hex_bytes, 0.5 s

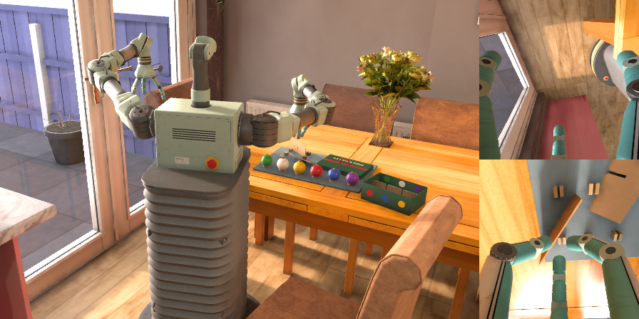R 282 739 2114, 0 100 0, -89 0 -46, 22, tips 0 -19 146, 16 9 146, -16 10 146. L -418 576 2154, 0 100 0, 98 0 -19, 142, tips 0 82 147, 71 -41 147, -71 -41 147. Base. Camera 1619, 1 38 93, 100 -1 0

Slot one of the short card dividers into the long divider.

8078068DE8158157E3D83800800800800800800800800800800800800800800800000800800800800800800800800800800800800
